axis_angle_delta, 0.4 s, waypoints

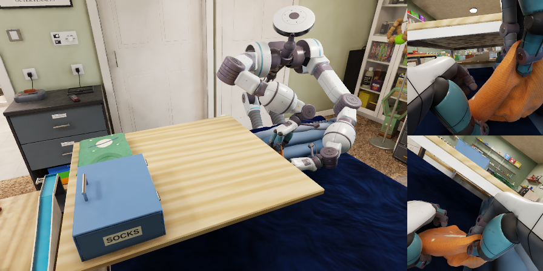R 689 -319 735, 9 -36 -93, 21 -90 37, 3, tips 20 39 155, 33 59 154, 6 65 156. L 774 -336 642, -31 -63 -71, -39 77 -51, 75, tips 21 -10 153, 30 -106 154, 6 -106 154. Base. Camera 1681 -932 1407, -86 20 -46, 24 97 -2

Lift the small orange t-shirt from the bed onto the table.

right position: 0.0 0.0 -0.1; gripper: 0.0; thumb: 0.5 3.8 -1.4; index: -0.5 -1.6 -0.8; middle: 0.1 -1.2 -0.6
left position: 0.2 -1.4 0.4; rotation: -0.13 -0.69 0.71 0.1; gripper: 7.6; thumb: 0.0 0.0 0.0; index: 0.0 0.0 0.0; middle: 0.0 0.0 0.0
base: 0.0 0.0 0.0
